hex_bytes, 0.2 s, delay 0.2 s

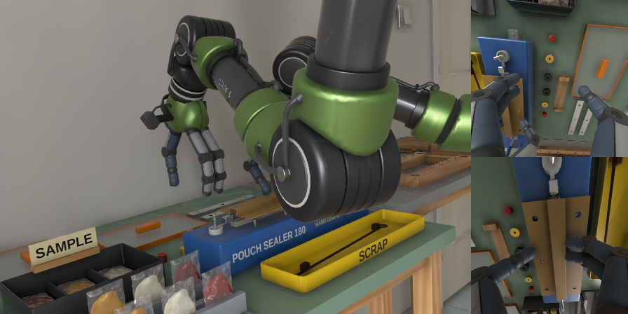R 56 218 831, 0 100 0, 66 0 -75, 38, tips 0 -28 129, 12 28 130, -12 28 130. L -89 173 813, 0 100 0, -66 0 75, 92, tips 0 55 146, 12 -53 147, -12 -55 147. Base. Camera 292, -1 17 99, 100 9 0

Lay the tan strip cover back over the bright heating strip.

8087F9828800800800D008008008008008008008008008008008008008008008008568007AE79880085E78780085178D800800800
